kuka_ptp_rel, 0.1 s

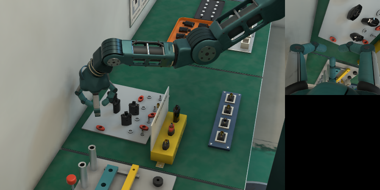R joints -74 49 50 -23 -67 -144, 284 565 94, 0 -1 -100, -76 -65 1, 35, tips 0 -26 136, 22 13 137, -23 13 137. Torso joints 683. Base. Camera -737 895 979, 71 -34 -62, -43 -90 0

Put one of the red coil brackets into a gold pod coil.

PTP_REL {A1 -0.02, A2 0.03, A3 -0.19, A4 -0.04, A5 0.14, A6 0.09}
GRIP(35.4)
